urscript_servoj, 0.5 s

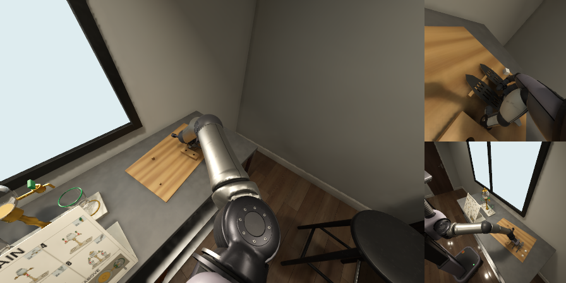R joints 101 48 12 61 88 38 -56, 489 -557 15, 16 -1 -99, -7 -100 0, 25, tips 13 13 90, 13 65 91, 5 36 62, -8 34 55. Torso joints 827. Base. Head -61 46. Camera 90 -74 681, 33 -61 -72, -88 -48 0
servoj([1.7689, 0.8424, 0.2093, 1.0592, 1.5287, 0.6628, -0.9754])
rq_move(176)
set_thumb([0.013, 0.013, 0.090])
set_index([0.013, 0.065, 0.091])
set_middle([0.005, 0.036, 0.062])
set_ring([-0.008, 0.034, 0.055])
set_torso([0.827])
set_base([0.000, 0.000, 0.0000])
set_head([-1.0693, 0.7994])

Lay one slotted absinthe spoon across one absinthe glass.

servoj([1.7582, 0.8401, 0.2123, 1.0520, 1.5295, 0.6572, -0.9726])
rq_move(197)
set_thumb([0.014, 0.017, 0.090])
set_index([0.014, 0.060, 0.091])
